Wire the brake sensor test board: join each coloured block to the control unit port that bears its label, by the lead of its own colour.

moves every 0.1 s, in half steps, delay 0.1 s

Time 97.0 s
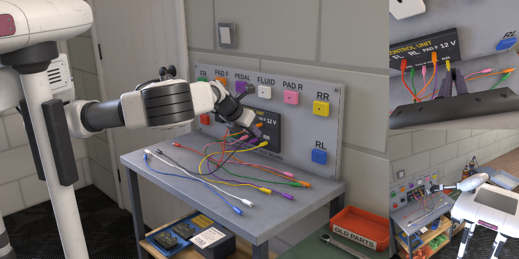C520 R541616543555571544562500422011e484555432

R530496524
R528496525
R527498521
R520498516
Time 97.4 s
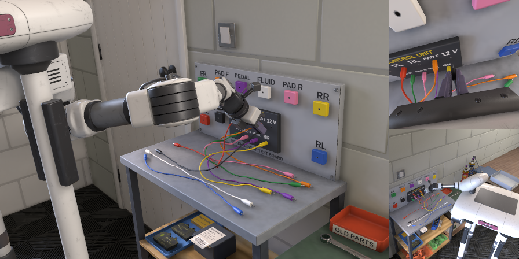C520 R547615548555571544562500422011e486556437

R516498512
R511500509
R512500507
R511500509
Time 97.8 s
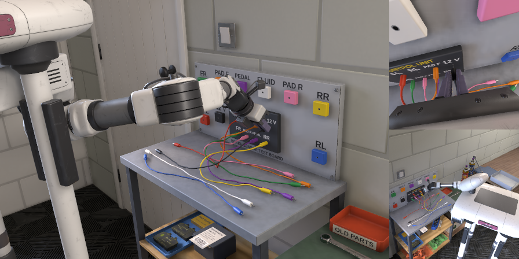C520 R550615550556571543562500421011e488556440

hold
hold
hold
R508500506501500498500
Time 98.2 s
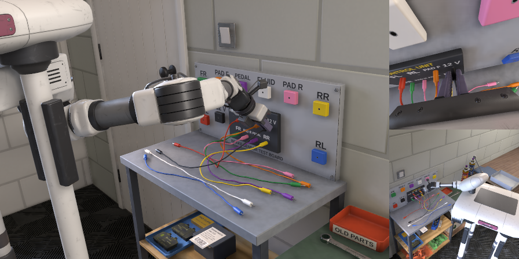C520 R551615551555571544562500421011e489557441

R516500512
R520500516502498497500
R520500516
R522500517
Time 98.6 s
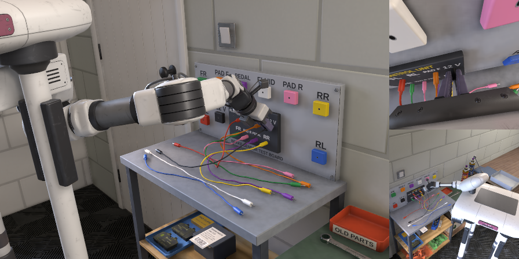C520 R552615552555571544562500422011e489557442

R520500516504500495500
hold
hold
R516500512502500497500
R509500507
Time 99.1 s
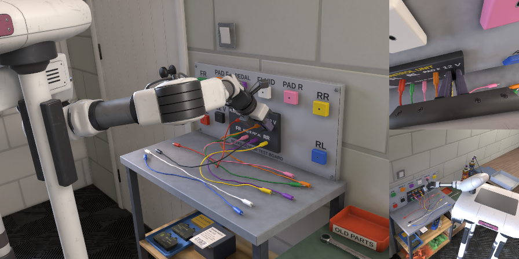C520 R552615552555571544562500422011e489557442

R503502502
R497502500501500498500e498498496
R496500499e497490498
Re498494499
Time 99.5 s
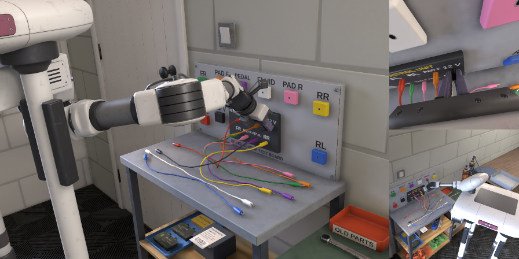C520 R552615552556570544562500422011e489557442

hold
hold
R500500500500500500500
hold
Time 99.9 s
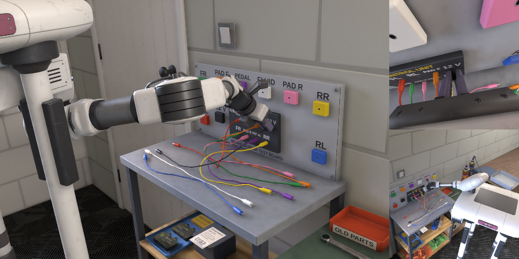C520 R552615552556570544562499422011e489556442

hold
hold
R498500499500500500513
hold
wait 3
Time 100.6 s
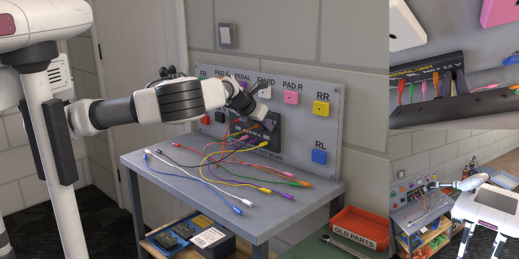C520 R552615552556570544562499422021e489556442

hold
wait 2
R492484494
R480468487500498503500
R463452486500494503500
